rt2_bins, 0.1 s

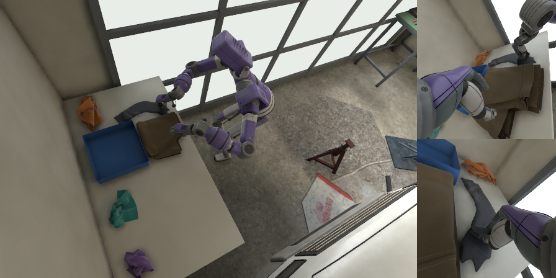R 607 -32 38, 5 -3 -100, 92 -39 5, 0, tips 14 45 121, 17 60 125, 3 57 125, -13 52 122. L 526 265 164, 15 -8 -99, -85 50 -17, 51, tips 15 -14 124, 21 -80 126, 4 -80 126, -12 -81 122. Base. Camera 680 972 1469, -22 -43 -87, -97 20 15

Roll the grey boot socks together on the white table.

0 130 127 129 132 138 128 255 128 128 128 128 128 128 128 128 128 128 128 128 128 128 128 128 128 128 118 128 128 128 128 128 128 128 128 128 128 128 128 128 128 128
